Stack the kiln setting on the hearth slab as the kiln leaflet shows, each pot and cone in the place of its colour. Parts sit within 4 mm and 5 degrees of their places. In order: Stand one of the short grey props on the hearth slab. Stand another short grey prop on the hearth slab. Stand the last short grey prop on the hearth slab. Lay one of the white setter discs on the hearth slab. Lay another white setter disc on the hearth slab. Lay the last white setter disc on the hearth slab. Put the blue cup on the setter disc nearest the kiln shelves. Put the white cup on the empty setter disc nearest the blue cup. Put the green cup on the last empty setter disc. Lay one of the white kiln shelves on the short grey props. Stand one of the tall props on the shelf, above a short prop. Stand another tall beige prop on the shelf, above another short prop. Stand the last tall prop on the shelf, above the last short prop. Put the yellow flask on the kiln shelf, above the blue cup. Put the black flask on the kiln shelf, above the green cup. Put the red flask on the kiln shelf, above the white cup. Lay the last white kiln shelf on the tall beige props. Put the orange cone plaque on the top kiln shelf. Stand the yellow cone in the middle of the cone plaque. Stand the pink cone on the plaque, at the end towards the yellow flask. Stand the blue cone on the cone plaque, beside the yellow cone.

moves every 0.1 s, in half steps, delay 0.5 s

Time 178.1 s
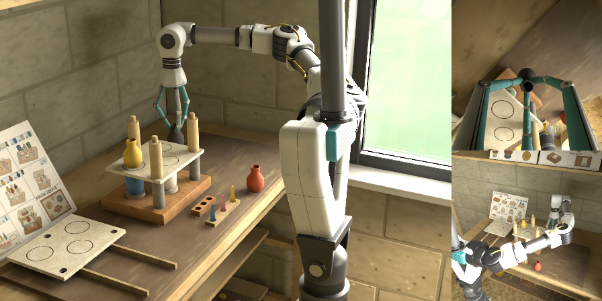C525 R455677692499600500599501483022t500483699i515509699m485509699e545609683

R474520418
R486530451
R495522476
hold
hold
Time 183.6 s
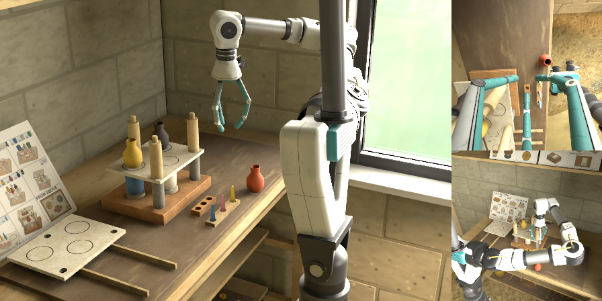C525 R502670659499600500544500410044t500472699i524514700m475514700e588614686

R519546494
R509524495
hold
hold
hold
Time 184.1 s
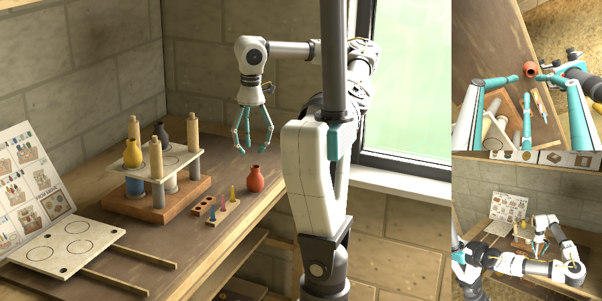C525 R518689657499600500513500401044t500472699i524514700m475514700e603626683

hold
hold
R500510496502500498500
R500524496
R502536496
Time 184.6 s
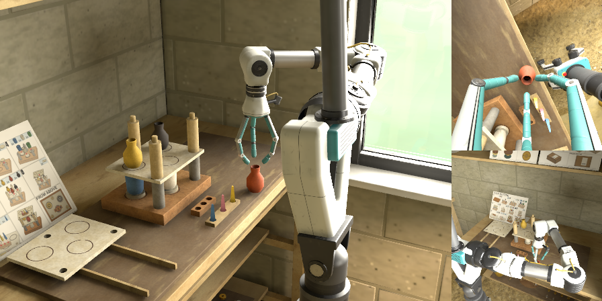C525 R519693656499600500510500400044t500472699i524514700m475514700e604627682

R502540496
R502536498
R502528498t500503500i497498500m503498500
R500516498t500505500i496497500m505497500
R502508498t500505500i496497500
Rt500505500i495497500m505497500
R502500496t500505500i495498500m505497500
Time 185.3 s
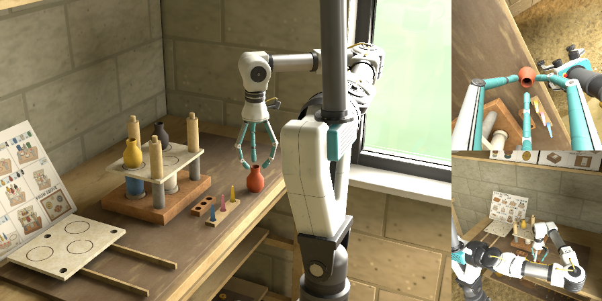C525 R519699656501600500510500400044t500472699i524514700m475514700e604628683

Rt500505500i495498500m505497500
R500498496t500505500i495497500m505497500
Rt500501500i496497500m501500500
Rt500503499i496498498m505497498
Rt500508497i491495496m510494496
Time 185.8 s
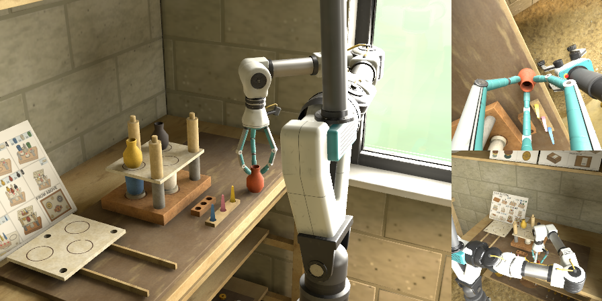C525 R520702656500600500510500400030t500479699i519511700m482511700e604628682

Rt500509497i490495496m511493496
R497486494500502500500
R489468489500506500500t500507498i491494497
R471442479500510500500
R450420466500516500500
R432404452500520500500e412438518
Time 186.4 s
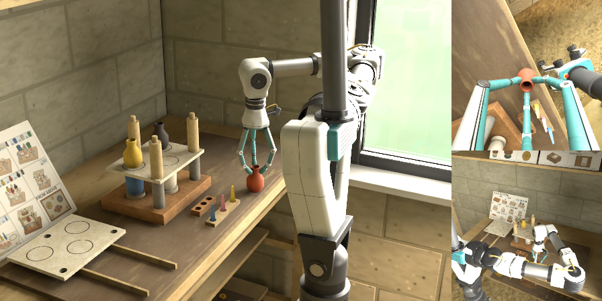C525 R519702656500600500510500400023t500482699i515509699m485509700e604628683

R421396443500522500500t500509497i489493496m512492495e395426516
R414392438500524500500t500510497i487493495m514491495e388416509
R412392436500524500500t500511497i486492495e387416501
R410394436500526500500m514491495
R406396439500526500500i487492495
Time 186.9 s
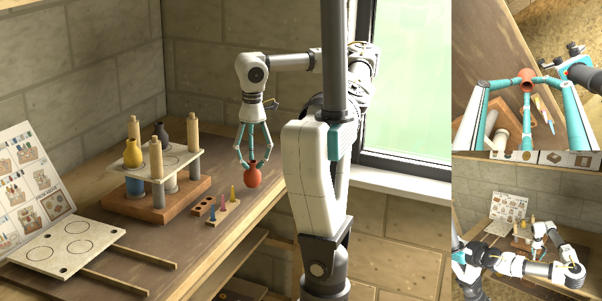C525 R515694653500600500504500400022t500482699i515509699m485509700e595623685

R399404443500524500500
R389412451500524500500
R379432466500524502500e391442466
R369458485500524502500e395458466
R368490509500524502500e404478469
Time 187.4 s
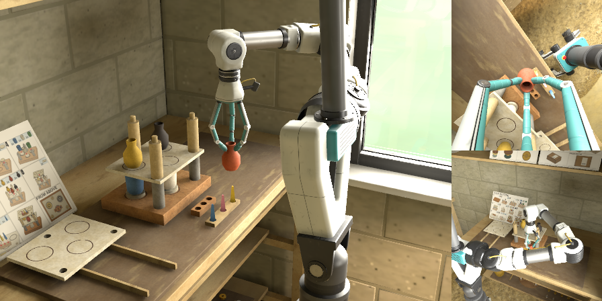C525 R497673642501600500487500401022t500483699i515509699m485509699e571605685

R371520529500524502500e413500476
R388536539500522502500e429510482
R412536537500518502500e446516488
R441526527500512502500
R467514514
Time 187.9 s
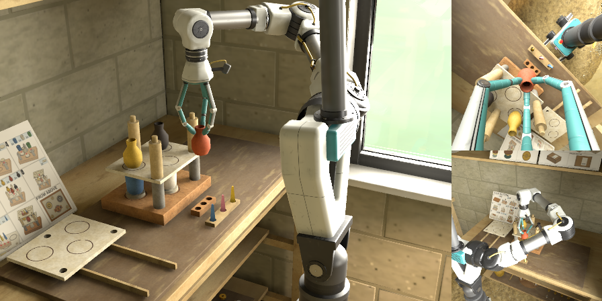C525 R474660635501600500471501404022t500483699i515509699m485509699e548594679

hold
hold
R502498498502500502500
hold
hold
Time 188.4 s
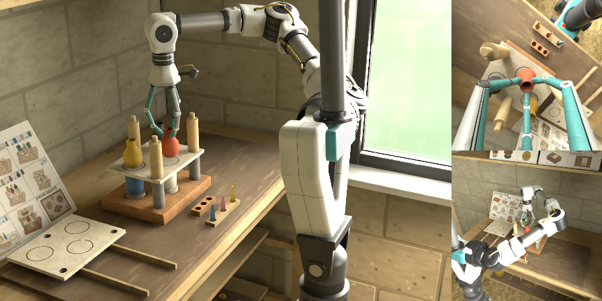C525 R455666642501600500459500409022t500483699i515509699m485509699e536595676

R502496496
hold
hold
hold
R504506498498500502500
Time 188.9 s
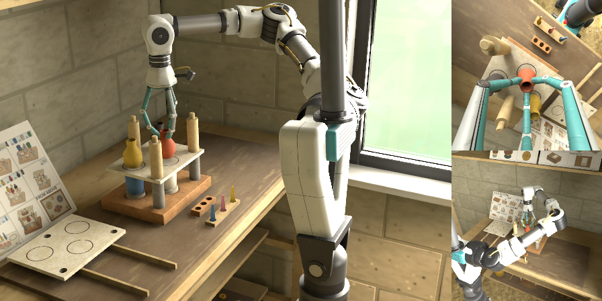C525 R454666642501600500458500409022t500483699i515509699m485509699e536595676

R506514497498500504500
R508520497m514490495
R506520497
hold
hold
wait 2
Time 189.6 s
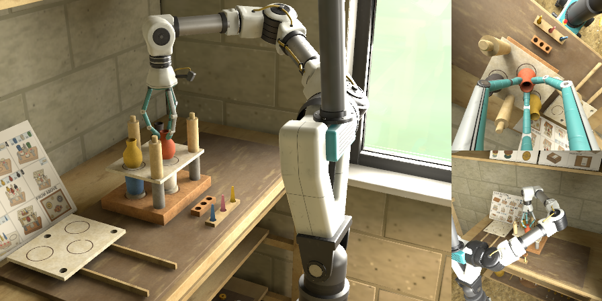C525 R454668642499600500458499409022t500483699i515509699m485509699e537596676

Rt500508498i490495497m510492496
Rt500503499i497498499m504497499
Rt500499500i501500500m500501500
Rt500499500i501500500m499501500
Rt500498500i502501500m499501500
Rt500498500i502501500m498501500
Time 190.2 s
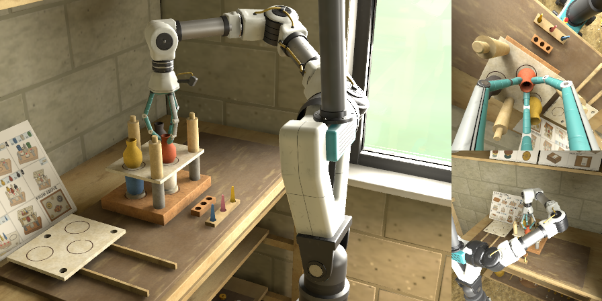C525 R455670642499600500458499409022t500483699i515509699m485509700e538597677

Rt500495500i505503500m495503500
Rt500493500i506503500m493503500
hold
Ri503501500
hold
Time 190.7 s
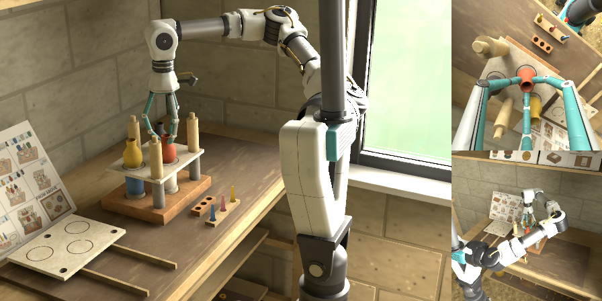C525 R455670642499600499458499409028t500480699i517510699m483510700e538597677

hold
R502478498
R499454494
R490422485
R476404469
R451412445502502500500
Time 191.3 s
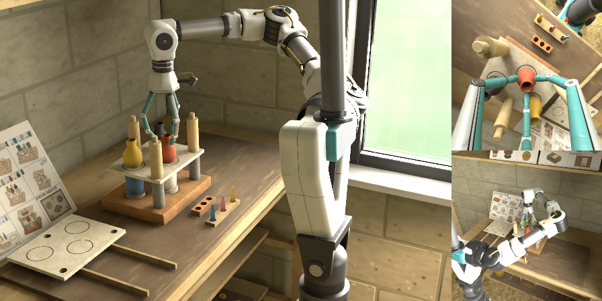C525 R455670642499600499458499409042t500473699i524513699m476513700e538597677

R430438422
R414474403504502498500e401472431
R407502394504502498500
R407524394
R409536394502502500500
